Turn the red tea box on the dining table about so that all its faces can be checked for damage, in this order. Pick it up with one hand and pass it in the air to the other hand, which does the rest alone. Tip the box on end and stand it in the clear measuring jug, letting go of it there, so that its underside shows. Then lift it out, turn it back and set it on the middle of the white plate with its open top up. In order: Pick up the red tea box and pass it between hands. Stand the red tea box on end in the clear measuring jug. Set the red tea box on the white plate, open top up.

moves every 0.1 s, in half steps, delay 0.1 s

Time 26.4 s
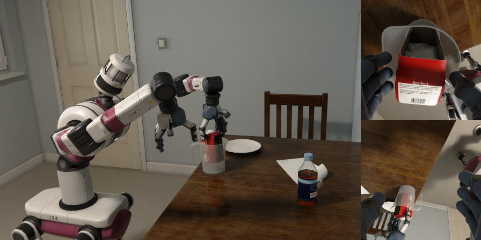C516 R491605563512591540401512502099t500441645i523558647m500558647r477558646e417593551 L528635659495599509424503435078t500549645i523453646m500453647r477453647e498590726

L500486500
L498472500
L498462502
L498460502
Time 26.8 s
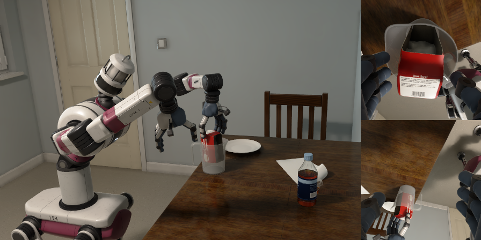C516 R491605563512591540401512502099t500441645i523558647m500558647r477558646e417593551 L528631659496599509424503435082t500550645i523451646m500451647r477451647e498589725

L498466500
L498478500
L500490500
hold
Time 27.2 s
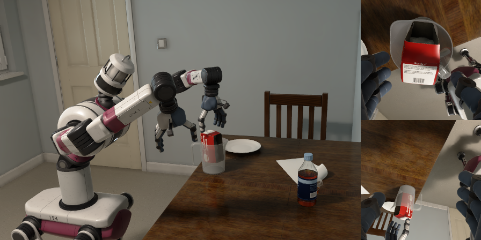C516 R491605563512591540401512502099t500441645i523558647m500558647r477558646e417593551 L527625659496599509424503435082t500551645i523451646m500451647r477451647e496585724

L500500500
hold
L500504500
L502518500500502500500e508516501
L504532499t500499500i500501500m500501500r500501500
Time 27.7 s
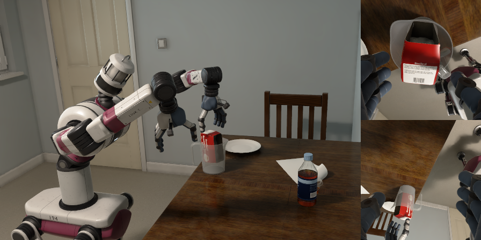C516 R491605563512591540401512502099t500441645i523558647m500558647r477558646e417593551 L527626659496599509423503436082t500551645i523451646m500451647r477451647e497586724

L505540497
L503538496500502500500t500494500i500506500m500505500r500505500
L502530498t500495500
L502520500t500496500i500506500m500505500r500505500
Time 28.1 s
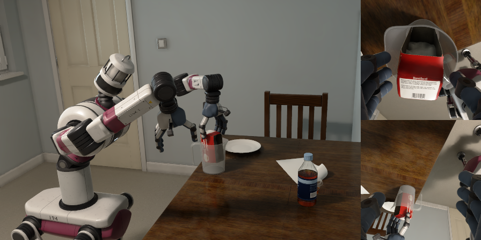C516 R491605563512591540401512502099t500441645i523558647m500558647r477558646e417593551 L528634659496599510423503437075t500547645i523455646m500454647r477454647e498590725

L502510500m500504500r500504500
hold
L500500500t500498500
Li500503500m500502500r500502500
Lt500499500i500502500
Lt500491500i500510500m500510500r500510500
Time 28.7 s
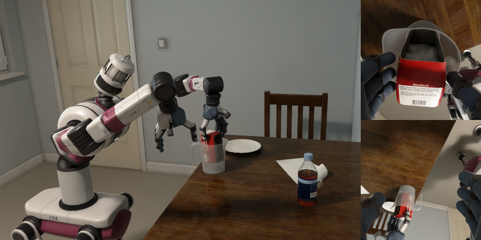C516 R491605563512591540401512502099t500441645i523558647m500558647r477558646e417593551 L528635659496599509423503437069t500545645i523459646m500458647r477458647e498590725

Lt500488500i500511500m500512500r500512500
Lt500488500i500505500m500506500r500506500
Lt500498499i500499500m500501499r500501499
Lt500493499i500501500m500503499r500503499
Lt500488498i500505499m500507499r500507499
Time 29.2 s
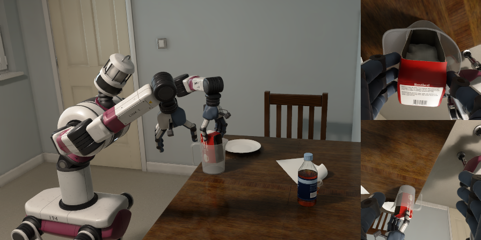C516 R491605563512591540401512502099t500441645i523558647m500558647r477558646e417593551 L528635659496599509423503437062t500542645i523464646m500462647r477462647e498590725

Lt500486498i500507499m500508499r500508499
hold
Lt500486498i500507499m500509499r500508499
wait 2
L500490498
L500478498
L498464498
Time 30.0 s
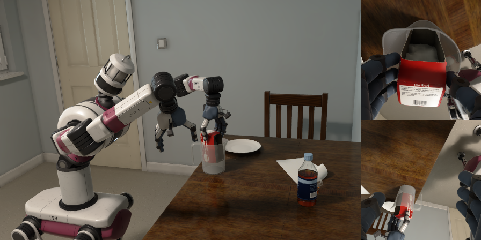C516 R491605563512591540401512502099t500441645i523558647m500558647r477558646e417593551 L528635659496599509423503437060t500541645i523465646m500463647r477463647e498590725

L499450496502500500500
L496434499500502498500e486474489
L489424504495500493500e488472508
L479418515489500484500
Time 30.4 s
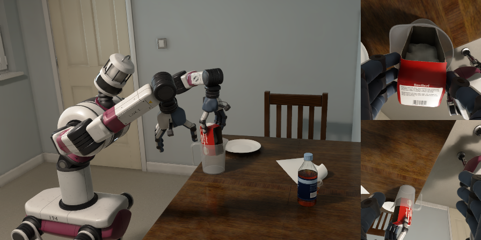C516 R491605563512591540401512502099t500441645i523558647m500558647r477558646e417593551 L528622659497600509422503437060t500541645i523465646m500463647r477463647e495583723

L472418521484500477500
L470428529481500472500
L479444537478502474500
L503464551474504477500e497504599
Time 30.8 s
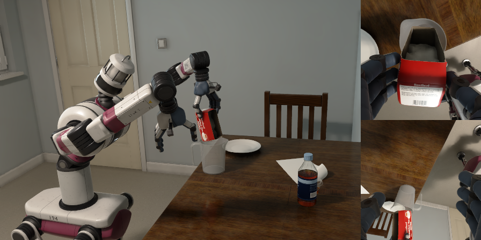C516 R491605563512591540401512502099t500441645i523558647m500558647r477558646e417593551 L523607662513599499423509436060t500541645i523465646m500463647r477463647e492576735

L527476564471504481500
L540484572469506482500
L542482572469506482500e495550609
Re500498500 L540486572469506482500e494566601
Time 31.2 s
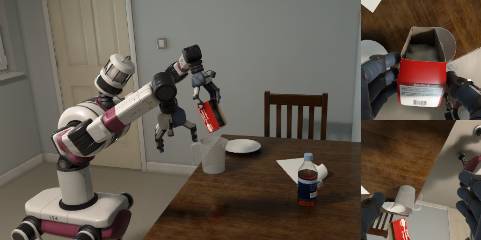C516 R491605563512591540401512502099t500441645i523558647m500558647r477558646e417593551 L529601677529592474422507438060t500541645i523465646m500463647r477463647e491582763

L542496572469506482500e485568597
L544508573469506482500
L542516572469506480500
L540532572469506480500
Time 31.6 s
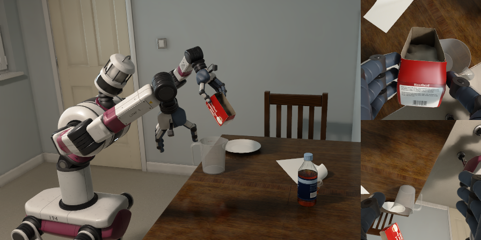C516 R492605563512591541401512502099t500441645i523558647m500558647r477558646e417593551 L537600690538581455421504439060t500541645i523465646m500463647r477463647e487593779

L542546571469506482500
L542560571469508482500
L540568570471508481500
L539576568471506483500
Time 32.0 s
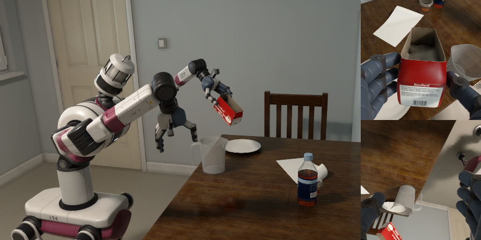C516 R491605563512591540401512502099t500441645i523558647m500558647r477558646e417593551 L547611707546559434417502444060t500541645i523465646m500463647r477463647e472611802

L536580561470506485500
L534584559472506485500
L534584559475504483500
L535584557477504484500
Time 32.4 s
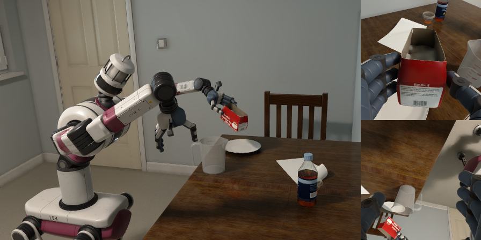C516 R491605563512591540401512502099t500441645i523558647m500558647r477558646e417593551 L555628720549539422415500447060t500541645i523465646m500463647r477463647e461618810

L533582553476504486500
L527582541480502486500
L519580530486502489500
L511568518
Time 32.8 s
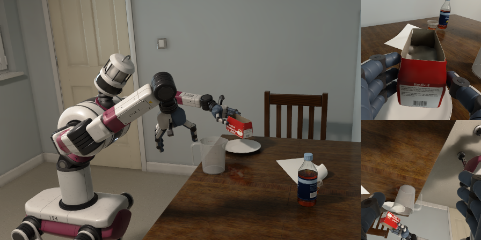C516 R491605563512591540401512502099t500441645i523558647m500558647r477558646e417593551 L561644729550523416414501449060t500541645i523465646m500463647r477463647e460621811

L505556509496500497500
L502542500496500497500
L500530498
L498516500
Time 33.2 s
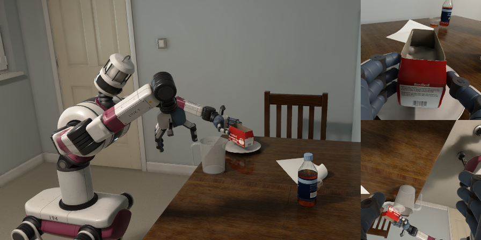C516 R491605563512591540401512502099t500441645i523558647m500558647r477558646e417593551 L562657732550518415414501449060t500541645i523465646m500463647r477463647e462624809

L498504500
hold
hold
hold
L500502500
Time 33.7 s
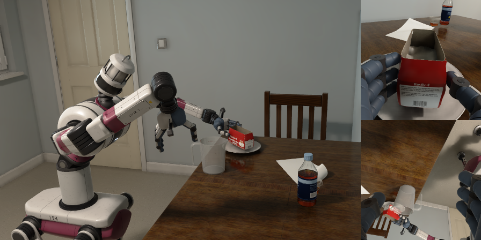C516 R491605563512591540401512502099t500441645i523558647m500558647r477558646e417593551 L562659732550518415414501449060t500541645i523465646m500463647r477463647e463625809

L502506500498500498500
L502510498496500497500
L502510498494500499500
L500508498494500499500
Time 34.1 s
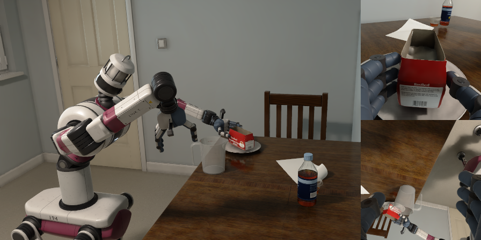C516 R491605563512591540401512502099t500441645i523558647m500558647r477558646e417593551 L563661732550515415414501449060t500541645i523465646m500463647r477463647e463626808

L500508500496500497500
L500508500
L500510500
L500512500
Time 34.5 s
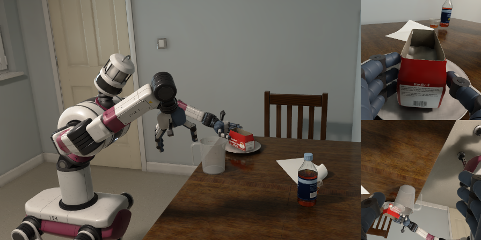C516 R491605563512591540401512502099t500441645i523558647m500558647r477558646e417593551 L563663732550514415414501449060t500541645i523465646m500463647r477463647e464627808

L500512500
L500510500
L500498500
L500498500
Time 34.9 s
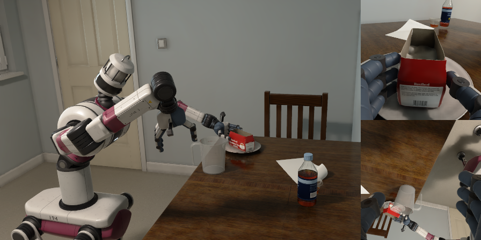C516 R491605563512591540401512502099t500441645i523558647m500558647r477558646e417593551 L563664732550513415414501449060t500541645i523465646m500463647r477463647e464627808

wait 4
Lt500490499i500505500m500506500r500505500
Lt500497500i500501500m500502500r500502500
Lt500501500i500499500m500499500r500499500
Lt500502500i500498500m500498500r500498500
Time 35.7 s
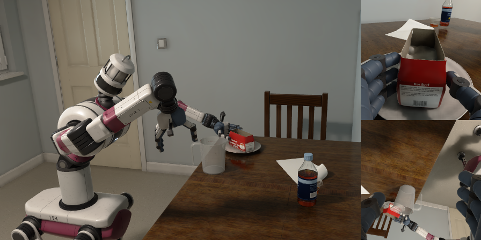C516 R491605563512591540401512502099t500441645i523558647m500558647r477558646e417593551 L563664732550513415414501449062t500542645i523464647m500462647r477462647e464627808

Lt500503500i500497500m500497500r500497500
Lt500504500i500495500m500495500r500495500
Lt500508500i500490500m500492500r500492500
Lt500505500
Lt500503500
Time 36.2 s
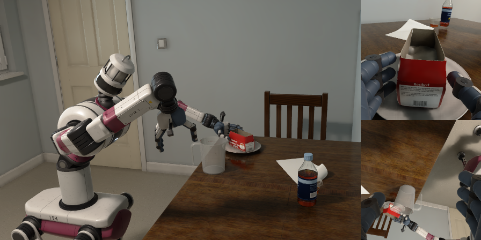C516 R491605563512591540401512502099t500441645i523558647m500558647r477558646e417593551 L563664732550513415414501449076t500548645i523455647m500455647r477455647e464627808

hold
L497500504t500504500i500495500m500495500r500495500
L492498513t500513500i500487500m500487500r500487500
L485494528t500514500i500484500m500485500r500485500
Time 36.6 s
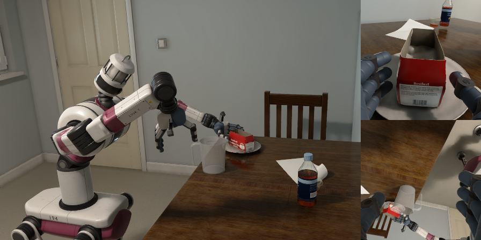C516 R491605563512591540401512502099t500441645i523558647m500558647r477558646e417593551 L562664732550513415414501449081t500550645i523451647m500451647r477451647e464627808

L476486542t500512500i500488500
L469476551t500508500
L466460557
L466446557
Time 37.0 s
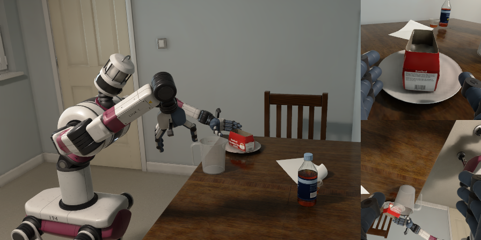C516 R491605563512591540401512502099t500441645i523558647m500558647r477558646e417593551 L556658743551513415414501449108t500564645i523437647m500438647r477438647e455622813

L471444548
L479452539
L485466526
L491476517
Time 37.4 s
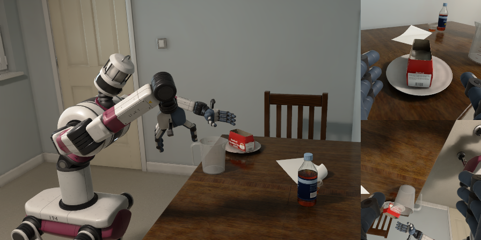C516 R491605563512591540401512502099t500441645i523558647m500558647r477558646e417593551 L551648752551514415414501449110t500565645i523437647m500438647r477438647e447618817

L497488508
Lt500499500
L500500500
hold
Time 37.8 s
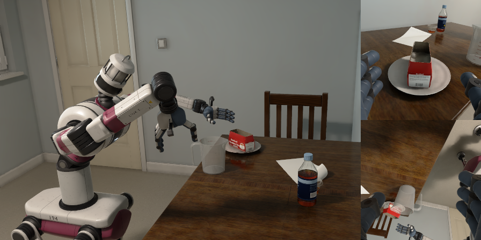C516 R491605563512591540401512502099t500441645i523558647m500558647r477558646e417593551 L550647753550514415414501449110t500565645i523437647m500438647r477438647e446617817

hold
hold
hold
hold
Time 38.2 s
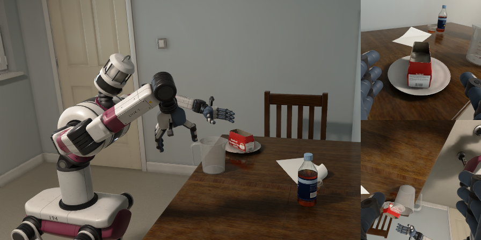C516 R491605563512591540401512502099t500441645i523558647m500558647r477558646e417593551 L550647753550513415414501449109t500564645i523437647m500438647r477438647e446617817

hold
hold
hold
hold
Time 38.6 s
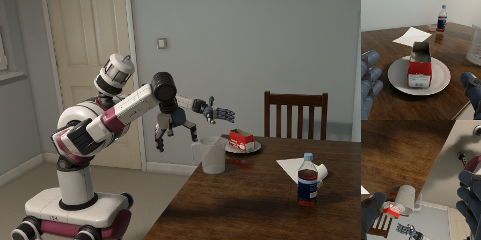C516 R491605563512591540401512502099t500441645i523558647m500558647r477558646e417593551 L550647753550513415414501449109t500564645i523437647m500438647r477438647e446617817

done
